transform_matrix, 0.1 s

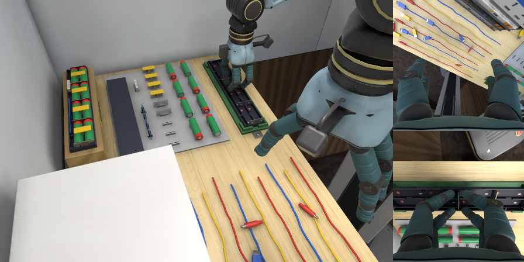R 143 -424 38, 0 -1 -100, 49 87 0, 12, tips 19 -14 131, 19 14 131, -19 14 131, -19 -14 131. L 457 -84 268, 0 0 -100, 0 -100 0, 112, tips 19 66 131, 19 -66 131, -19 -66 131, -19 66 131. Base. Camera 716 -43 561, -51 -46 -73, -68 73 0
right matrix: -0.873 0.488 0.002 0.143 0.488 0.873 -0.006 -0.424 -0.005 -0.004 -1.000 0.038; gripper: 0.012; thumb: 0.019 -0.014 0.131; index: 0.019 0.014 0.131; middle: -0.019 0.014 0.131; ring: -0.019 -0.014 0.131
left matrix: 1.000 0.000 -0.002 0.457 0.000 -1.000 0.002 -0.084 -0.002 -0.002 -1.000 0.268; gripper: 0.112; thumb: 0.019 0.066 0.131; index: 0.019 -0.066 0.131; middle: -0.019 -0.066 0.131; ring: -0.019 0.066 0.131
base: 0.000 0.000 0.000

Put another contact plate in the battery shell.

right matrix: -0.873 0.488 0.002 0.144 0.488 0.873 -0.006 -0.425 -0.005 -0.004 -1.000 0.052; gripper: 0.014; middle: -0.019 0.015 0.131; ring: -0.019 -0.014 0.130
